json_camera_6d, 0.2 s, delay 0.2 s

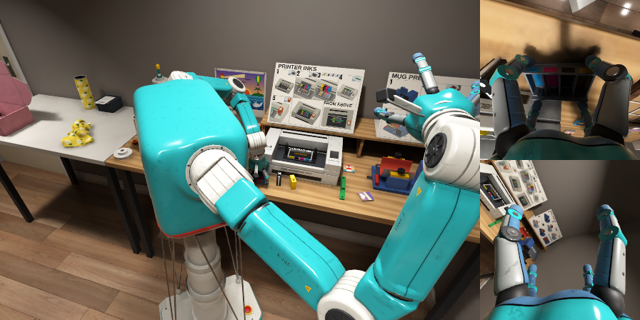R 317 -102 494, 30 -47 83, 87 -21 -44, 126, tips 0 -73 123, 72 0 123, 0 72 123, -72 0 123. L 79 70 1297, 7 67 74, -76 51 -39, 98, tips 0 55 123, 55 0 123, 0 -56 123, -56 0 123. Base. Camera 1665, -1 -81 -58
{"right": {"position": [0.317, -0.102, 0.494], "rotation": [-0.380, -0.856, -0.351, 0.874, -0.207, -0.439], "gripper": 0.126, "thumb": [0.000, -0.073, 0.123], "index": [0.072, 0.000, 0.123], "middle": [0.000, 0.072, 0.123], "ring": [-0.072, 0.000, 0.123]}, "left": {"position": [0.079, 0.070, 1.297], "rotation": [0.642, 0.536, -0.549, -0.764, 0.511, -0.394], "gripper": 0.098, "thumb": [0.000, 0.055, 0.123], "index": [0.055, 0.000, 0.123], "middle": [0.000, -0.056, 0.123], "ring": [-0.056, 0.000, 0.123]}, "base": [0.000, 0.000, 0.000]}

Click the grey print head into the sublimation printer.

{"right": {"position": [0.317, -0.102, 0.494], "rotation": [-0.381, -0.855, -0.351, 0.873, -0.208, -0.440], "gripper": 0.126, "thumb": [0.000, -0.073, 0.123], "index": [0.072, 0.000, 0.123], "middle": [0.000, 0.072, 0.123], "ring": [-0.072, 0.000, 0.123]}, "left": {"position": [0.079, 0.074, 1.301], "rotation": [0.642, 0.535, -0.549, -0.763, 0.512, -0.394], "gripper": 0.073, "thumb": [0.000, 0.042, 0.123], "index": [0.042, 0.000, 0.123], "middle": [0.000, -0.044, 0.123], "ring": [-0.044, 0.000, 0.123]}, "base": [0.000, 0.000, 0.001]}
